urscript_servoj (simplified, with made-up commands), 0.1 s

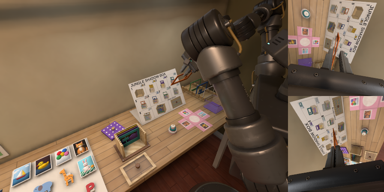R joints -16 146 60 139 -57 15 120, 427 -211 377, 58 9 -81, -79 32 -52, 1. L joints 142 -10 -93 92 -70 19 88, 455 -134 385, 48 -21 -85, 79 -33 53, 18. Torso joints 661. Base. Camera 202 577 721, 50 -67 -55, -82 -57 -5
right: servoj([-0.2733, 2.5400, 1.0467, 2.4196, -1.0033, 0.2703, 2.0954])
right: rq_move(252)
left: servoj([2.4754, -0.1732, -1.6290, 1.6041, -1.2149, 0.3234, 1.5275])
left: rq_move(213)
set_torso([0.661])
set_base([0.000, 0.000, 0.0000])

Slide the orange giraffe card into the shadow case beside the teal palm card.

right: servoj([-0.2741, 2.5391, 1.0460, 2.4188, -1.0031, 0.2703, 2.0937])
right: rq_move(254)
left: servoj([2.4704, -0.1755, -1.6324, 1.6020, -1.2126, 0.3187, 1.5262])
set_base([0.000, 0.000, 0.0001])
